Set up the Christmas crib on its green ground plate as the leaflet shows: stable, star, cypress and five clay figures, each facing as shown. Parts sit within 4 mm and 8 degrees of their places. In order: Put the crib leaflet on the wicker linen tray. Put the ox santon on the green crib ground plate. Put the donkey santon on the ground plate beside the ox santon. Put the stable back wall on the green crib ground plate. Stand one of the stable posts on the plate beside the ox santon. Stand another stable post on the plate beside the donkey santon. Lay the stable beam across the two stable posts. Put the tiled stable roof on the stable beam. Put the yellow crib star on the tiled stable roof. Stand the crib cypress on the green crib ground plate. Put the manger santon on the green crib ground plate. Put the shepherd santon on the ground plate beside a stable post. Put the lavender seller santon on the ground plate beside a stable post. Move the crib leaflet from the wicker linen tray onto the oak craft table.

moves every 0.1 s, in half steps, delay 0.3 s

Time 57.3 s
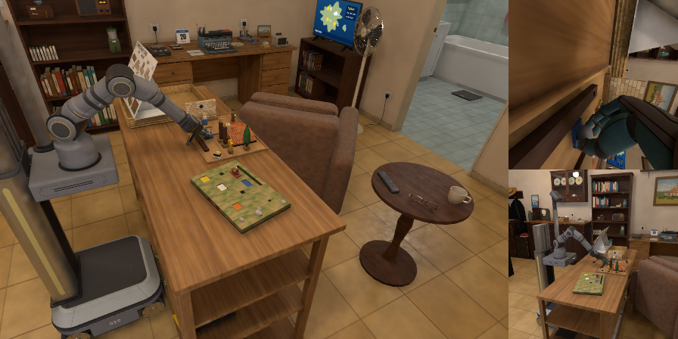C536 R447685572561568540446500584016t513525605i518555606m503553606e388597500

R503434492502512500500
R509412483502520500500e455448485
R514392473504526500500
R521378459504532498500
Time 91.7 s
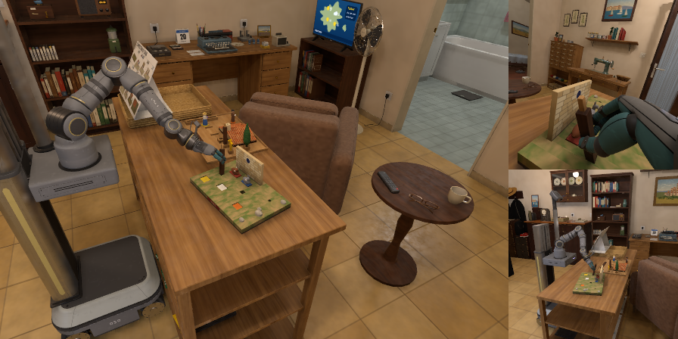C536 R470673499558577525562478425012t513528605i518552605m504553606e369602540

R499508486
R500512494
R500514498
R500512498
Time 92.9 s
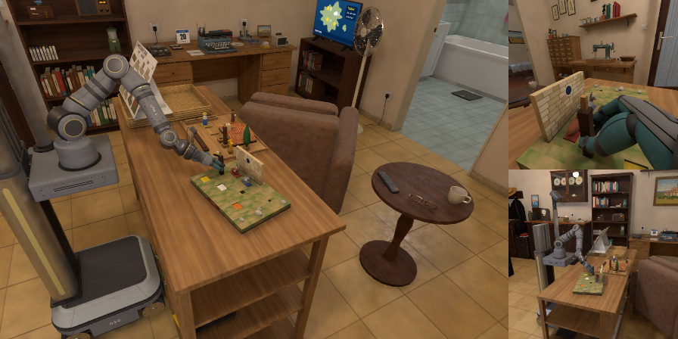C536 R469676495560566544562495422012t513528605i518552606m504553606e376597529

Rt500498500i500503500m500503500
Rt500494500i500505500m500505500
hold
Rm500502500
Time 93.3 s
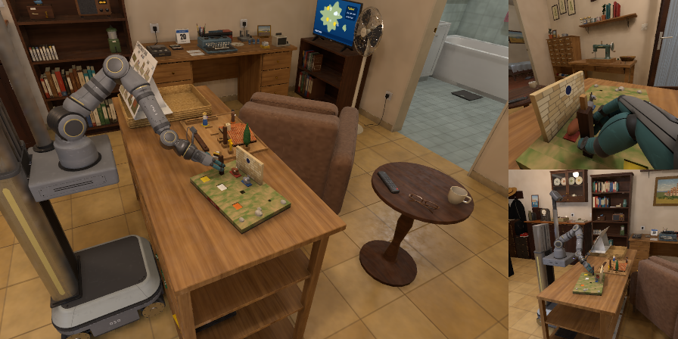C536 R469676495560566544562495422016t513526605i518554606m504555606e376597529

hold
Rt500499499
hold
hold
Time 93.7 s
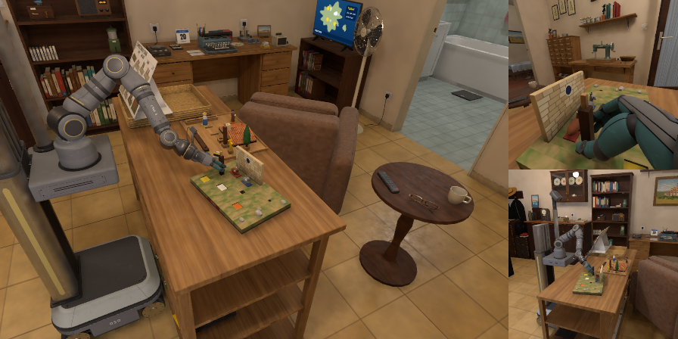C536 R469676495560566544562495422026t513520605i518559606m504559606e376597529

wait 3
R490488493
R479472485
R469444480
R463422484t500499500i499501499m500501499
R468410508494496502500
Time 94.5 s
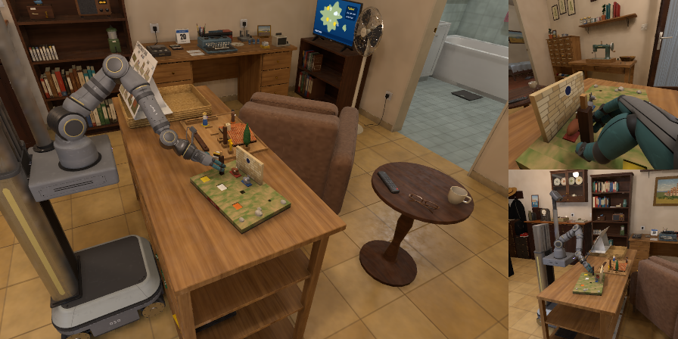C536 R469675494560566544562495422027t513520604i518559606m504559606e376597529

R478410533488490505500i500501500m500501500e418434475
R489424555476482505500e427454486
R498442562468476508500e442470496
R502458566462472508500e456480499
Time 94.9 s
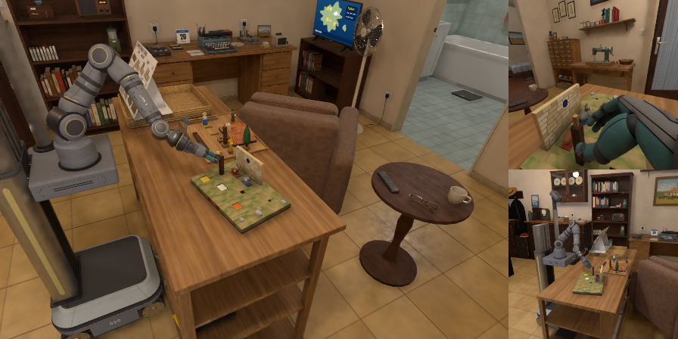C536 R463663493560567544563494422028t513519604i517560605m504560605e368587525

R504470568460470508500
R504476566460470508500
R504482566461470510500
R504484564461470510500
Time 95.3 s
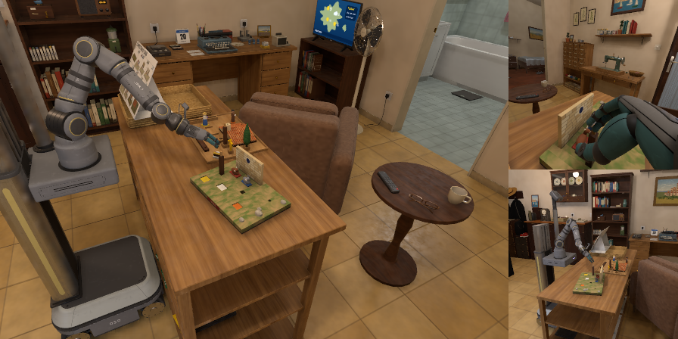C536 R462654503552577538572485433029t513519604i518560605m504560605e358581523

R504488562459470511500
R504488560458468509500
R504492560458468509500
R504494560460468508500
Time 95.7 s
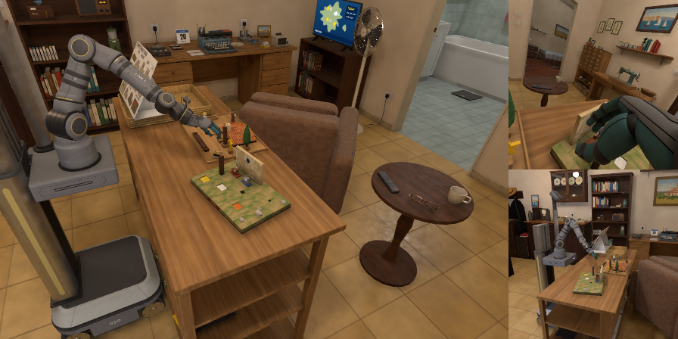C536 R463652513542586528583476450029t513519604i518560605m504560605e354579523

R504494560460470508500
R504492560460470508500
R502494560461468510500
R502496560459468511500
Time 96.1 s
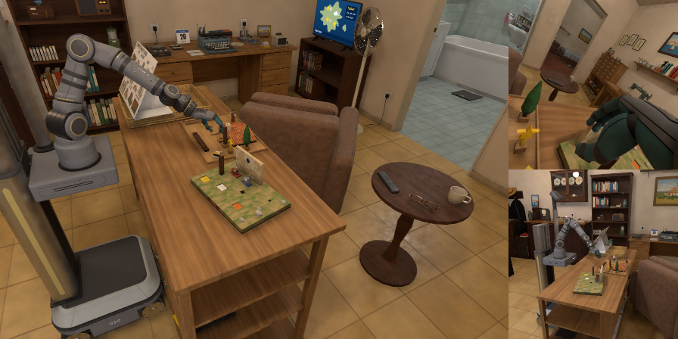C536 R463651522533593514591472471029t513519604i518560605m504560605e354578520

R502496562459468511500
R502498562460470508500
R502500562460470508500
R502502564461470510500
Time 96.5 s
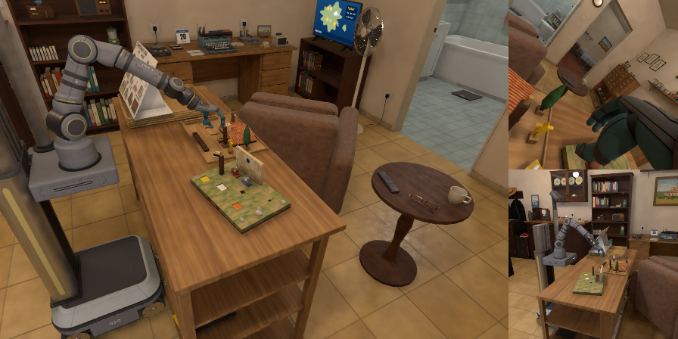C536 R463650531527596498596473493029t513519604i518560605m504560605e356577517

R502504564459468511500
R502504566461468510500
R500506568460468508500
R500508572460470508500
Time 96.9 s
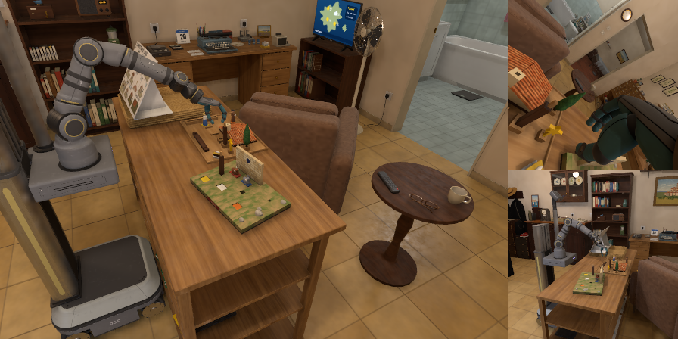C536 R463650541524595480597479515029t513519604i518560605m504560605e359579518

R501510576460470508500
R501518582464472508500
R503528582470476508500
R506548564480484505500
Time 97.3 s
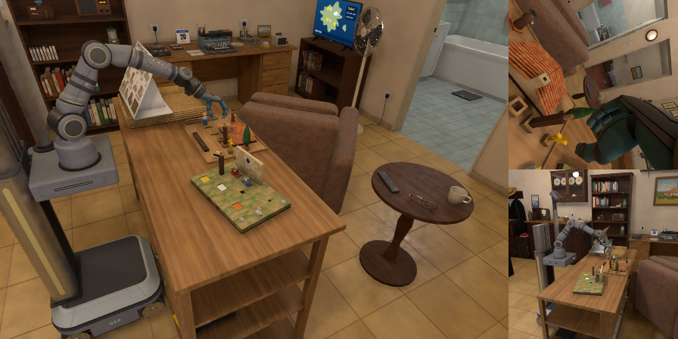C536 R463651551524590464593489535029t513519604i518560605m504560605e363582521

R510562539
R513564513
R512552495
R509534491
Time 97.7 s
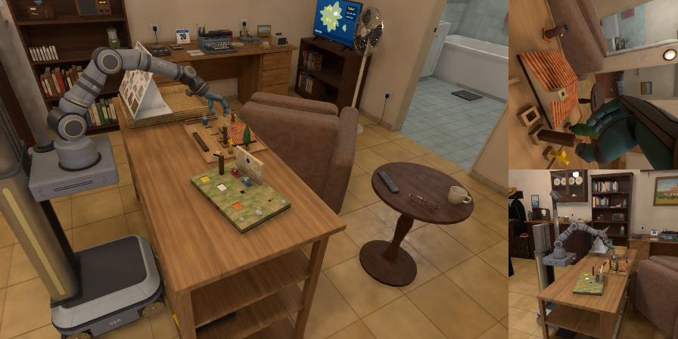C536 R464656563525585453589499546029t513519604i518560605m504560605e368589528

hold
hold
hold
R500500498
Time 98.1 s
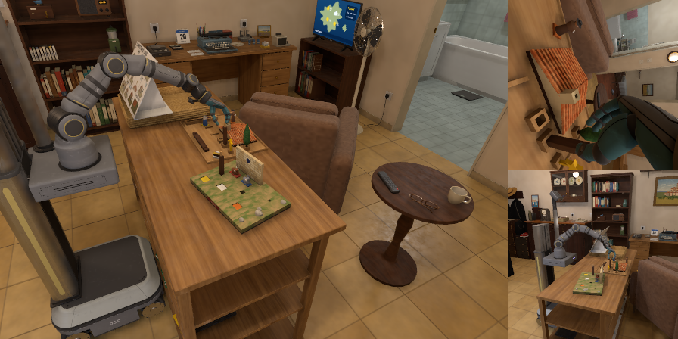C536 R466664563526584452588500547029t513519604i518560605m504560605e371594531

hold
R500500496
R501510490498500500500
R505522484498498500500
R509534477
R512540475
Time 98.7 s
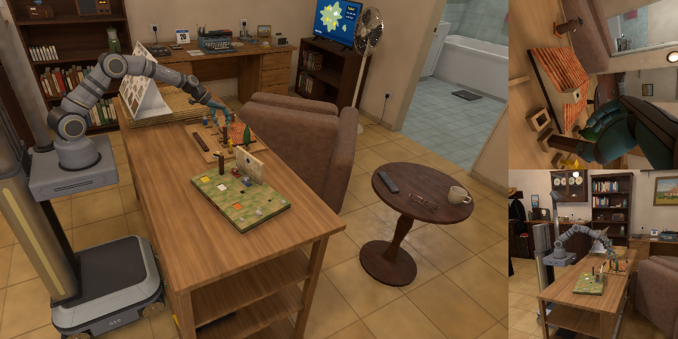C536 R466665563526584452588500547029t513519604i518560605m504560605e371594531

R512540475
R513536477
R511530479
R509526483
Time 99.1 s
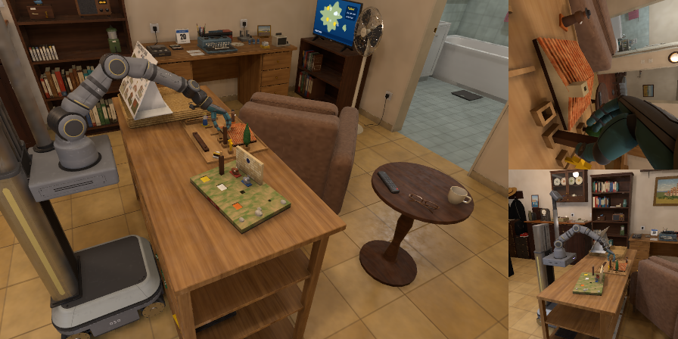C536 R467670559526584452588500548029t513519604i518560605m504560605e372595531

R507520488
R505514490
hold
hold
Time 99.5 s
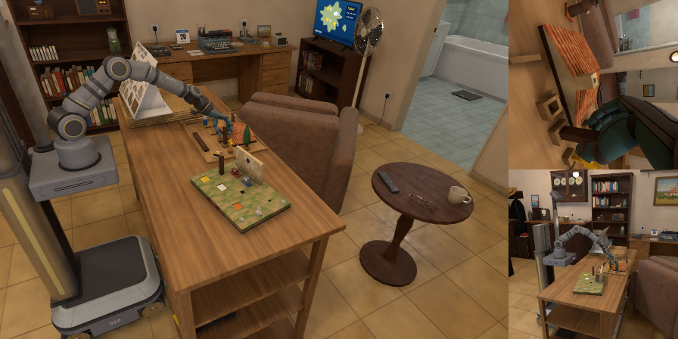C536 R469675557526584452588500548029t513519604i518560605m504560605e373597532

hold
Rt500502500i500497500m500497500
Rt500505500i500495500m500495500
Ri500495500m500495500
Rt500504500i500495500m500495500
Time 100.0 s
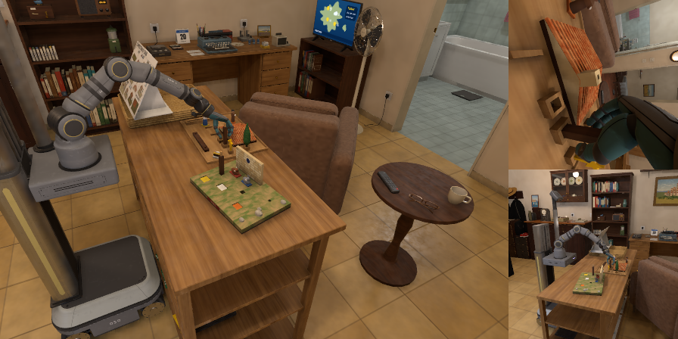C536 R469676556526584452588500548029t513519604i518560605m504560605e374598532

Rt500504500i500494500m500495500
Ri500494500m500495500
Rt500503500i500494500m500494500
Rt500499500i500499500m500494500
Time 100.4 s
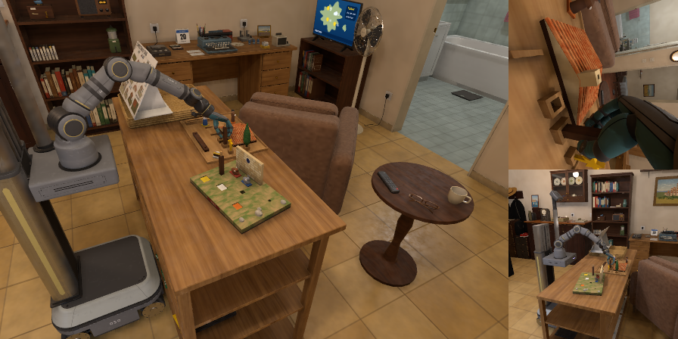C536 R469676556526584452588500548019t513523604i518555605m504555605e374598532

Rt500503499i500497499m500499499
Rt500506498i499496498
hold
Rt500507499m500499500
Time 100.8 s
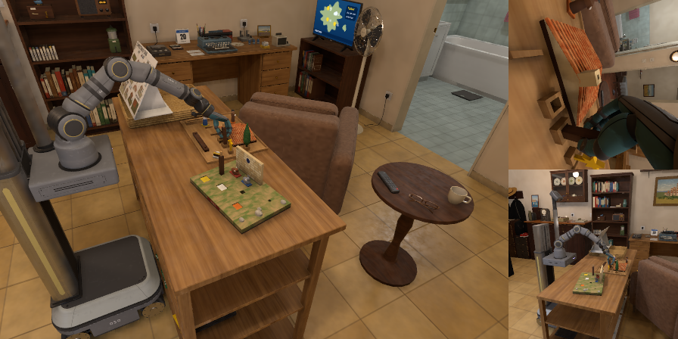C536 R469676556526584452588500548013t513524605i518550606m504549606e374598532

Ri500496499m500498499
hold
hold
R500486500
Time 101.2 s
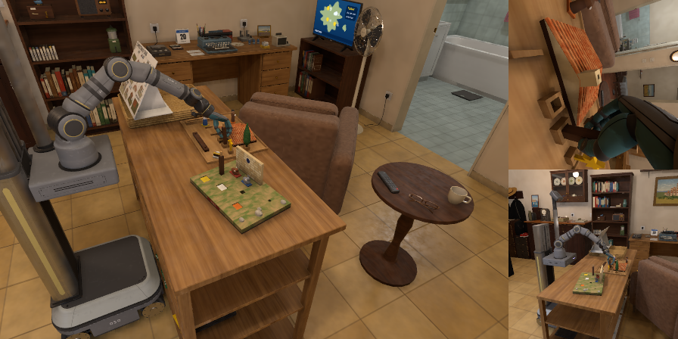C536 R469676556526584452588500548013t513525604i517550605m504550605e374598532

R500474500
R500464498
R500458496
R501448490500500498500
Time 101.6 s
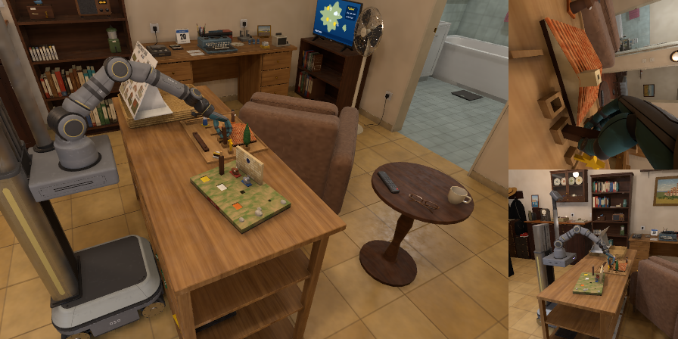C536 R469676556526584452588500548013t513525605i518550606m504550605e374597532

R503438482498498496500
R508422463498498494500
R513408443498498492500
R515400423496496492500
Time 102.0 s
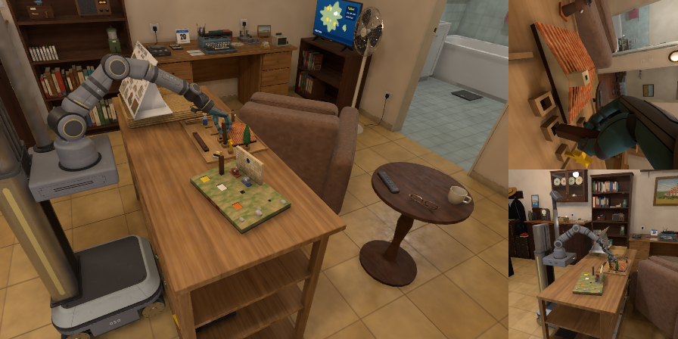C536 R469670555526584452588500548013t513525605i518550606m504550605e373595530

R518400409495496490500
R520406397495496488500
R521414388495496488500
R523426380495494488500
